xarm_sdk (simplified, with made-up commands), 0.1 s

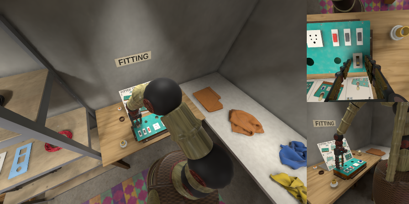R 440 295 82, 0 0 -100, -35 94 0, 48. Base. Camera 47 187 914, 59 -5 -80, -8 -100 0
arm.set_servo_cartesian([439.5, 295.5, 81.9, -180.0, -0.1, -159.8])
arm.set_gripper_position(309)
base.move(0.0, 0.0, 0.0)

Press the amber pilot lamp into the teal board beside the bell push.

arm.set_servo_cartesian([445.1, 306.9, 98.4, -180.2, 0.5, -160.8])
base.move(0.1, 0.0, 0.0)
